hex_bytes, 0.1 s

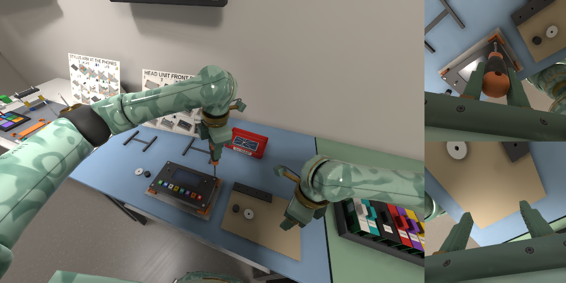R 232 477 156, 1 100 -1, 64 1 77, 73. L 8 364 307, 0 100 0, 37 0 -93, 31. Base. Camera 574, 0 72 69, 100 0 0

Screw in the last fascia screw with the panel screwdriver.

80080080080080080055B7FF7FF7FA7FC8055BDFFF800800800
